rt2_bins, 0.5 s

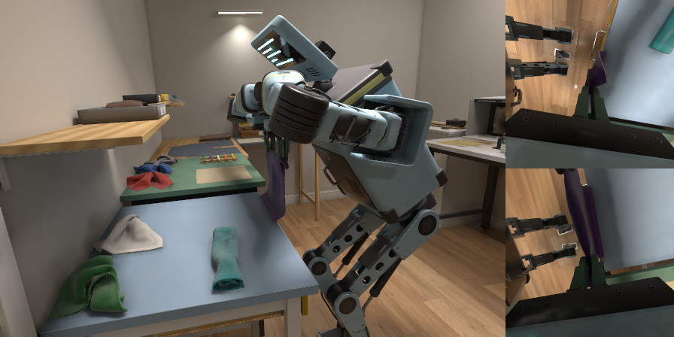R 311 -75 957, 1 21 -98, 100 0 1, 9. L 309 77 958, 1 -11 -99, 100 0 1, 7. Base. Camera 566 949 1162, -17 -95 -25, -98 19 -5

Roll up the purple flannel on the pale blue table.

0 123 128 125 130 128 128 240 123 128 125 128 128 128 238 128 128 128
